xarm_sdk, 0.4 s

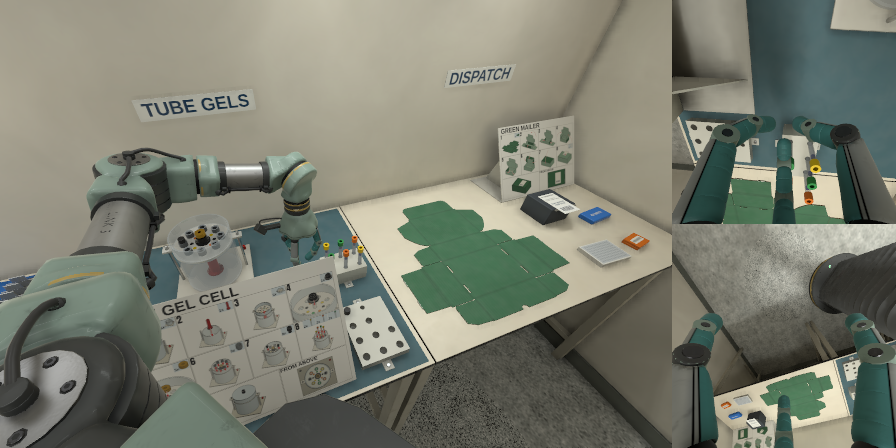R 308 -460 1345, 0 0 -100, 0 100 0, 142, tips 0 -82 147, 71 41 147, -71 41 147. L 466 395 1012, -8 -3 -100, 9 100 -4, 23, tips 0 20 147, 17 -10 147, -17 -9 146. Base. Head 33 40. Camera 96 46 1550, 64 41 -65, 54 -84 0
right.set_servo_cartesian([308.2, -460.4, 1345.3, 180.0, -0.1, 180.0])
right.set_gripper_position(850)
right.move_thumb(0.0, -81.8, 146.7)
right.move_index(70.7, 40.8, 146.7)
right.move_middle(-70.7, 40.8, 146.7)
left.set_servo_cartesian([466.4, 395.0, 1011.6, -178.0, -4.7, 174.7])
left.set_gripper_position(137)
left.move_thumb(0.0, 19.8, 146.7)
left.move_index(17.0, -9.7, 146.6)
left.move_middle(-16.6, -9.4, 146.1)
base.move(0.0, 0.0, 0.0)
head.move(32.8, 40.1)

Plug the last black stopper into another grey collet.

right.set_servo_cartesian([308.2, -460.8, 1345.0, 179.9, -0.1, 180.0])
left.set_servo_cartesian([477.9, 287.3, 973.6, -176.6, -5.9, 171.1])
left.set_gripper_position(138)
left.move_thumb(0.0, 19.9, 146.6)
left.move_index(16.6, -9.7, 146.6)
left.move_middle(-16.7, -9.4, 146.1)
base.move(0.1, -0.1, 0.0)
